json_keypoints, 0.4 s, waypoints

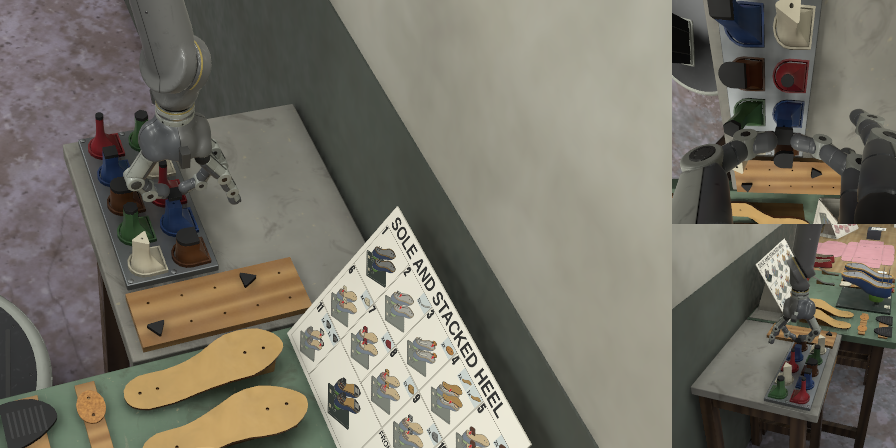R 539 -99 98, 0 0 -100, 99 17 0, 15, tips 0 -20 158, 30 94 176, 0 18 160, -30 95 177. Base. Camera 401 -1342 1437, 22 64 -74, 97 -20 12
{"arm": {"points": [538.6, -99.2, 218.2, 521.4, -102.5, 98.2, 556.2, -96.4, 98.2], "thumb": [0.0, -20.4, 158.0], "index": [30.3, 94.2, 175.9], "middle": [0.0, 18.3, 159.7], "ring": [-30.3, 94.9, 176.6]}, "base": [0.0, 0.0, 0.000]}

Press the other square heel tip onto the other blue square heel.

{"arm": {"points": [538.4, -98.3, 206.4, 528.5, -100.3, 86.4, 549.1, -96.7, 86.4], "thumb": [0.0, -15.7, 155.7], "index": [30.3, 94.3, 175.8], "middle": [0.0, 11.2, 156.6], "ring": [-30.3, 94.8, 176.7]}}
